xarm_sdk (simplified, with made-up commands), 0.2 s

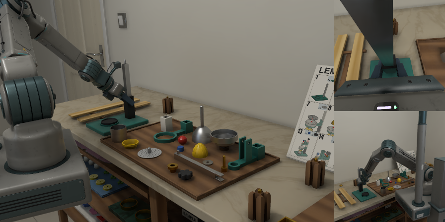R 440 472 89, 68 20 -71, 28 -96 0, 31. Camera 77 -929 486, 34 89 -30, 93 -37 -6
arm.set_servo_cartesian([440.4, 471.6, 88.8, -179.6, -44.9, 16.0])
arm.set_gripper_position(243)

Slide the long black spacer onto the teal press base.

arm.set_servo_cartesian([440.4, 471.8, 88.7, -179.6, -44.9, 16.0])
arm.set_gripper_position(343)
